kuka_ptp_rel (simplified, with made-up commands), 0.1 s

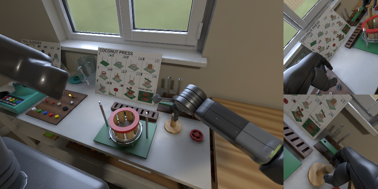R joints 107 61 -85 120 -115 70 -127, 534 -211 833, 3 1 -100, 98 19 3, 22, tips 15 21 124, 15 72 125, 6 43 74, -10 40 66, -22 39 59. L joints 149 88 -99 124 102 -81 15, 410 330 955, 0 0 -100, -91 42 0, 14, tips 15 -26 124, 15 -67 126, 7 -43 74, -10 -40 66, -22 -39 59. Torso joints 126. Base. Camera 113 -221 1288, 71 29 -64, 35 -94 -4

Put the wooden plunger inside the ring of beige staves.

R: PTP_REL {A1 -0.13, A2 0.05, A3 -0.06, A4 -0.03, A5 -0.13, A6 -0.14, A7 -0.02}
R: GRIP(15.9)
R: SET_thumb({thumb_x 0.0, thumb_y 1.1, thumb_z 0.0})
R: SET_index({index_x 0.0, index_y -1.1, index_z 0.0})
